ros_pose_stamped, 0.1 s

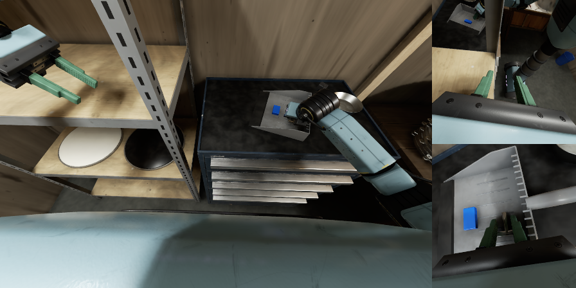R 531 -307 891, 58 -18 -80, -29 -96 1, 29. L 359 304 1135, -13 -76 -64, -99 17 0, 46. Camera 92 2 1339, 55 2 -83, 3 -100 0
right_pose: {position: {x: 0.5311, y: -0.3067, z: 0.8908}, orientation: {x: 0.938, y: -0.138, z: 0.314, w: 0.052}}
right_gripper: {position: 0.0288}
left_pose: {position: {x: 0.3588, y: 0.3039, z: 1.1349}, orientation: {x: 0.582, y: -0.693, z: 0.273, w: 0.326}}
left_gripper: {position: 0.0456}

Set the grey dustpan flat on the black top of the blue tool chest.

right_pose: {position: {x: 0.5310, y: -0.3069, z: 0.8913}, orientation: {x: 0.938, y: -0.138, z: 0.314, w: 0.053}}
left_pose: {position: {x: 0.3586, y: 0.3039, z: 1.1351}, orientation: {x: 0.582, y: -0.693, z: 0.273, w: 0.326}}
